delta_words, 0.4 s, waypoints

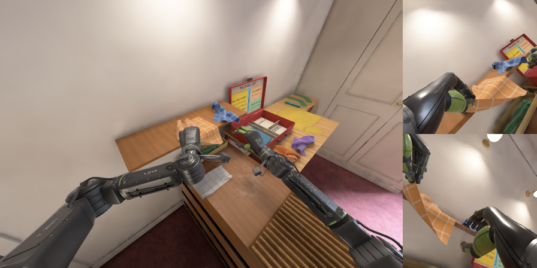R 173 422 504, -48 50 72, -21 -87 45, 40, tips 15 19 124, 21 75 125, 4 74 125, -12 73 122, -28 77 110. L -25 371 438, 0 74 68, 11 67 -73, 0, tips 13 -42 124, 19 -51 126, 5 -50 126, -13 -47 122, -27 -49 109. Base. Head -3 38. Camera 1450, 0 62 79, 100 0 0

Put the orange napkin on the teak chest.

R left 12 down 24 near 1 tipaway 7 ccw 3 tipleft 3 open 17t500492500i500509500m500508500r500510500l500509500 L up 1 tipaway 0t504479491i500514495m500506497r500500500l500500500 B500500500 E499501
